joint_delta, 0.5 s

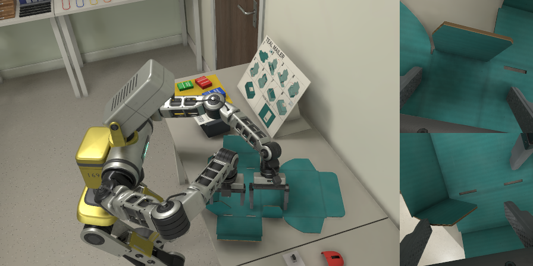R joints 119 35 -109 107 -67 82 -25, 403 -121 93, -1 0 -100, 100 1 -1, 94. L joints 97 3 -108 53 -54 61 -48, 551 -75 16, 1 -45 -89, -100 -2 0, 110. Torso joints 263. Base. Camera 460 -965 1187, -11 73 -67, 99 10 -6

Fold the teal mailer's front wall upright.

R462448485363487495417499 L489493492495493493500500 T499 B500500500
